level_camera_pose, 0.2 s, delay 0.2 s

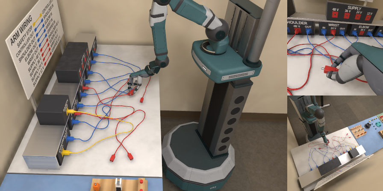R -50 953 1123, -27 84 -47, -86 1 51, 3, tips 16 34 124, 16 60 125, 7 44 63. Base. Camera 1814, 1 66 75, 100 -1 0
R488738531473584453414501551003t500500500i500500500m500500500 B500500500

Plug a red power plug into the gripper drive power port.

R477734549469582452430515570000t501516494i503486495m500501499
